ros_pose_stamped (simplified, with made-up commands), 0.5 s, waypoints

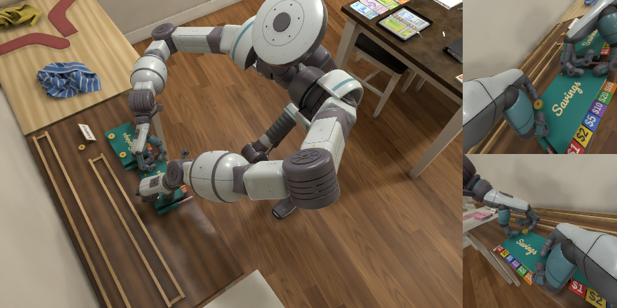R 645 -118 23, -18 62 -77, 96 29 1, 6, tips 27 40 132, 26 78 134, 9 54 91. L 722 10 29, 0 0 -100, -82 58 0, 18, tips 24 -31 133, 25 -86 135, 8 -54 92. Camera 874 633 1218, -34 -43 -83, -80 60 1
right_pose: {position: {x: 0.6447, y: -0.1178, z: 0.0228}, orientation: {x: -0.557, y: -0.757, z: -0.209, w: 0.271}}
right_gripper: {position: 0.0058}
right_thumb: {thumb_x: 0.0269, thumb_y: 0.0398, thumb_z: 0.1322}
right_index: {index_x: 0.0265, index_y: 0.0776, index_z: 0.1340}
right_middle: {middle_x: 0.0089, middle_y: 0.0544, middle_z: 0.0912}
left_pose: {position: {x: 0.7223, y: 0.0097, z: 0.0290}, orientation: {x: -0.461, y: 0.887, z: -0.002, w: 0.000}}
left_gripper: {position: 0.0185}
left_thumb: {thumb_x: 0.0243, thumb_y: -0.0311, thumb_z: 0.1331}
left_index: {index_x: 0.0253, index_y: -0.0855, index_z: 0.1349}
left_middle: {middle_x: 0.0080, middle_y: -0.0545, middle_z: 0.0923}

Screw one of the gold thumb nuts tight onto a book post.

right_pose: {position: {x: 0.6445, y: -0.1172, z: 0.0163}, orientation: {x: -0.556, y: -0.758, z: -0.207, w: 0.272}}
right_gripper: {position: 0.0073}
right_thumb: {thumb_x: 0.0244, thumb_y: 0.0386, thumb_z: 0.1333}
right_index: {index_x: 0.0261, index_y: 0.0783, index_z: 0.1348}
right_middle: {middle_x: 0.0089, middle_y: 0.0545, middle_z: 0.0910}
left_pose: {position: {x: 0.7186, y: 0.0089, z: 0.0279}, orientation: {x: -0.814, y: 0.581, z: -0.001, w: 0.003}}
left_gripper: {position: 0.0181}
left_thumb: {thumb_x: 0.0243, thumb_y: -0.0313, thumb_z: 0.1331}
left_index: {index_x: 0.0260, index_y: -0.0860, index_z: 0.1348}
left_middle: {middle_x: 0.0080, middle_y: -0.0542, middle_z: 0.0918}
